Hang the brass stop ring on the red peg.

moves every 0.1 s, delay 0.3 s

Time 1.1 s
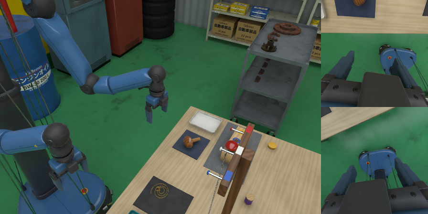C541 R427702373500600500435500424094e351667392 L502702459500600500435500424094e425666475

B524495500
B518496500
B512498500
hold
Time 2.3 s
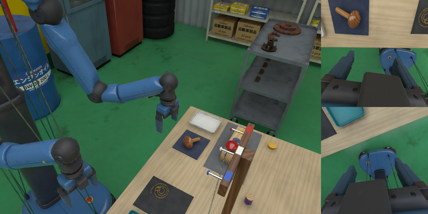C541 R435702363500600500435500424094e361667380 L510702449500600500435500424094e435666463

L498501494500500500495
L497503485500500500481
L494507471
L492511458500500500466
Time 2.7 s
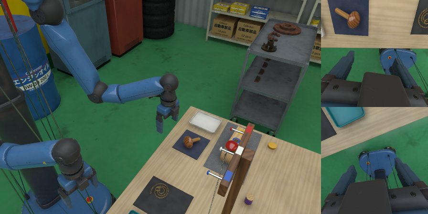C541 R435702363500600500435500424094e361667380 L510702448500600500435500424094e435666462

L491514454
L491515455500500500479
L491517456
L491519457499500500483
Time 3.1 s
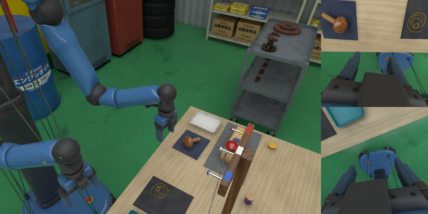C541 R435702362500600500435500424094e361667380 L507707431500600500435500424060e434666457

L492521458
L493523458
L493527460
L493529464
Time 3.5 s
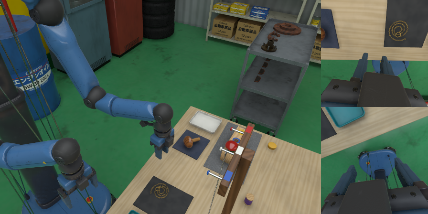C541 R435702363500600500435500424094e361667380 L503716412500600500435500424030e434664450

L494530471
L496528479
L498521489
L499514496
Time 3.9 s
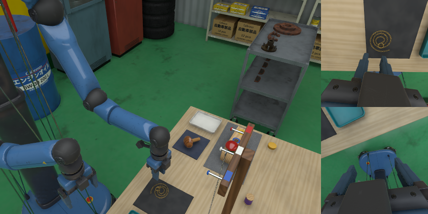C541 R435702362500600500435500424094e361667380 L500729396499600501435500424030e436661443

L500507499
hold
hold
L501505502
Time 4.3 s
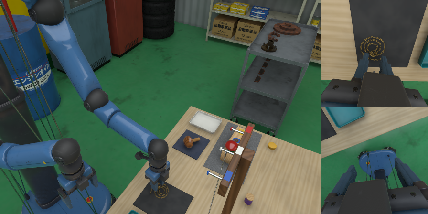C541 R435702362500600500435500424094e361667380 L500736393500600500435500424030e438660440

L502510502500500499500
L501512502
L501511501
L500509501
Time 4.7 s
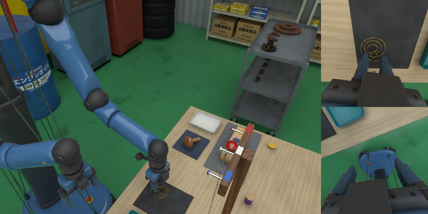C541 R435702362500600500435500424094e361667380 L500738393500600500435500424030e438660440

L500507500
L500504500
L500502500
hold
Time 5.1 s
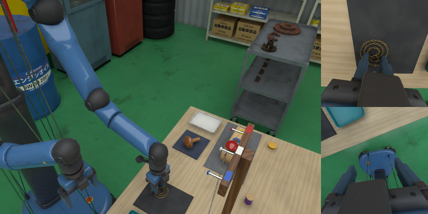C541 R435702362500600500435500424094e361667380 L500742394500600500435500424030e439659440

L500501500500500500492
hold
hold
hold
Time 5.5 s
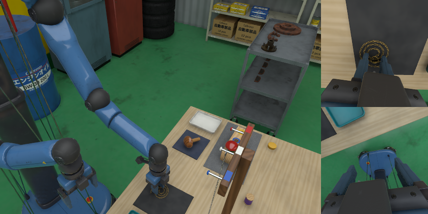C541 R435702363500600500435500424094e361667380 L500743394501600500435500424030e440659439

hold
L500501500500500500492
hold
hold
hold
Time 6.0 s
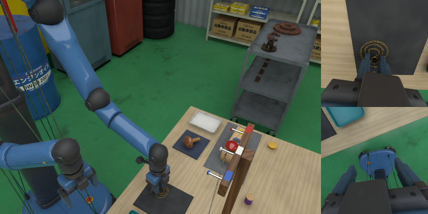C541 R435702363500600500435500424094e361667380 L500743394501600500435500424020e440659439

L500501500500500500492
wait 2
L500495500
L500488500500500501500
L500476500
L500466500500501500500
L501457499498505496500
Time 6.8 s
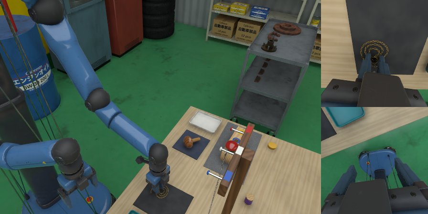C541 R435702362500600500435500424094e361667380 L500741394500600500435500424019e439659440

L502451498496510493500
L503451497496513491500
L504452496496513490500
L505453495496513489500
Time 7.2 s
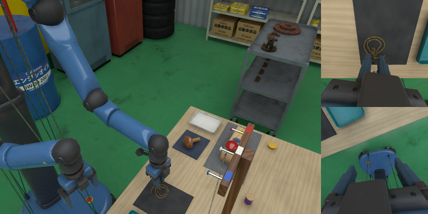C541 R435702362500600500435500424094e361667380 L501725393504600497431501428019e434663444

L506454495497514489500
L507455494497514489500
L508456493497513488500
L508458493498513488500
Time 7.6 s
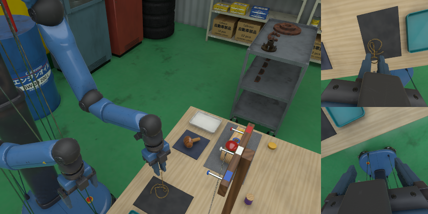C541 R435702362500600500435500424094e361667380 L503704391519598489418509443019e431665446

L508459492499512488500
L509460491499512487500
L510462491499512487500
L510464491500512487500
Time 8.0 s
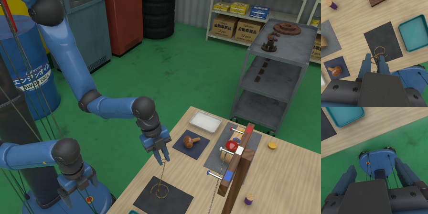C541 R435702363500600500435500424094e361667380 L506684388533592480411523460019e431664445

L510464491500511486500
L511465491500511486500
L511466490501511486500
L511467490501510486500
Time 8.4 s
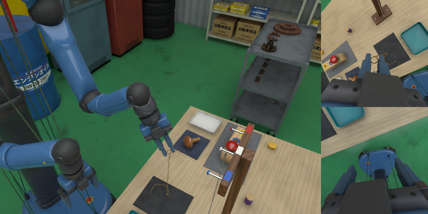C541 R435702362500600500435500424094e361667380 L511668384546584473412541477019e433663442

L511468490502510486500
L511469490502510485500
L511470490502509485500
L511471490503508485500
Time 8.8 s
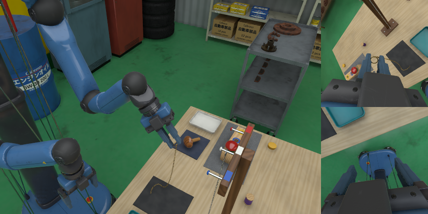C541 R435702363500600500435500424094e361667380 L516653380558574465420559491019e436661439

L511472490503508485500
L510473490503508484500
L510473490503507484500
L511474490504507484500
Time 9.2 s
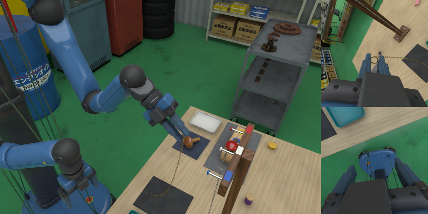C541 R435702363500600500435500424094e361667380 L521639376568561460435576505019e438659437

L511475490504506484500
L510476491504506484500
L509476491505505484500
L509477492505505484500
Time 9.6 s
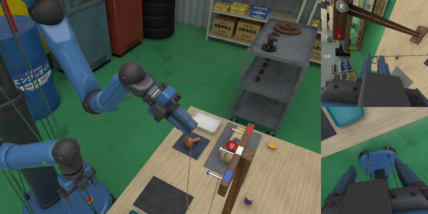C541 R435702362500600500435500424094e361667380 L526628371577546455456589516019e439657435

L509479492504504484500
L508481493504503485500
L505484494504503487500
L503489496503502491500
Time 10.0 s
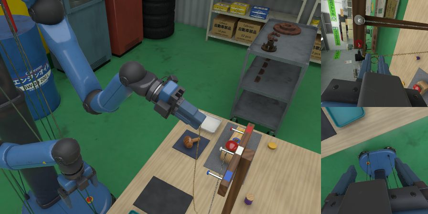C541 R435702362500600500435500424094e361667380 L530618367582530451481595526019e440656434

L502493498501501494500
L501496499
hold
hold
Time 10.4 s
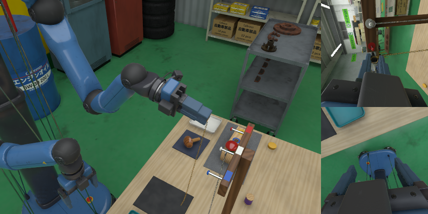C541 R435702362500600500435500424094e361667380 L533612365585519450498595531019e440656433

hold
hold
hold
hold
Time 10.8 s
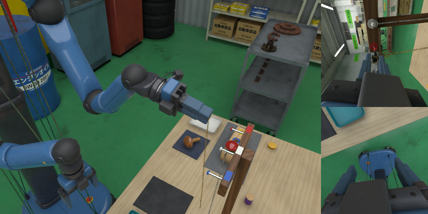C541 R435702362500600500435500424094e361667380 L533611365585517450499595531019e440656433

hold
hold
hold
hold
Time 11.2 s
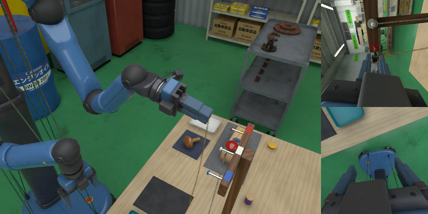C541 R435702362500600500435500424094e361667380 L533611365585517450499595531019e440656433

hold
hold
hold
hold
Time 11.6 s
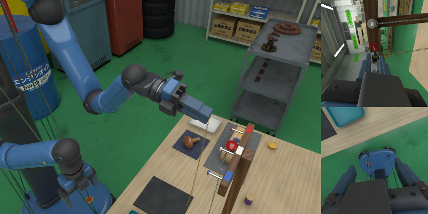C541 R435702362500600500435500424094e361667380 L533611365585517450499595531019e440656433

hold
hold
L503501499
L506502497
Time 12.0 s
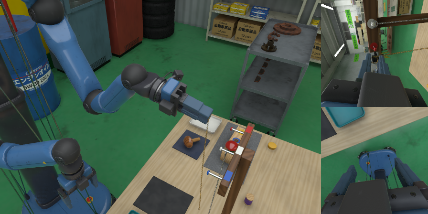C541 R435702362500600500435500424094e361667380 L533611365585517450499595531019e440656433

L510504494501500500500
L513506492
L515506491
L515505492500499500500
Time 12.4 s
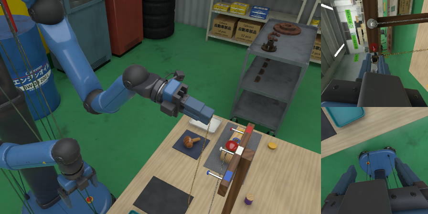C541 R435702363500600500435500424094e361667380 L535612364585517450499595531019e441655433

L512502494
L508501495
L507500496
L507499496
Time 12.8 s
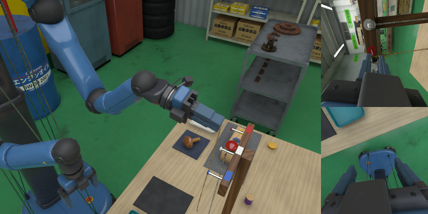C541 R435702362500600500435500424094e361667380 L542614360585518450499595532019e444652431

L507499496
L508500495
L508501495
L507501496
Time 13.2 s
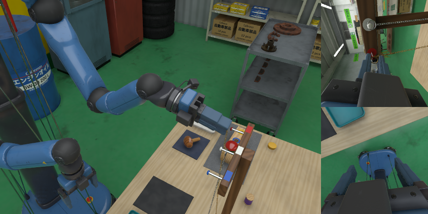C541 R435702363500600500435500424094e361667380 L545614358585518451499595532019e446650429

L506502497
L504502498
L502501499
hold
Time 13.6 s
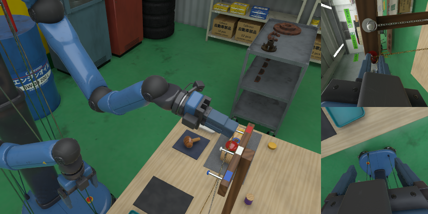C541 R435702362500600500435500424094e361667380 L549615356585518451499595532019e448648428

hold
hold
hold
hold
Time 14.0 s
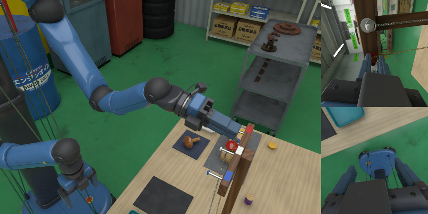C541 R435702362500600500435500424094e361667380 L549616355585518451499595532019e448648428

hold
hold
hold
hold
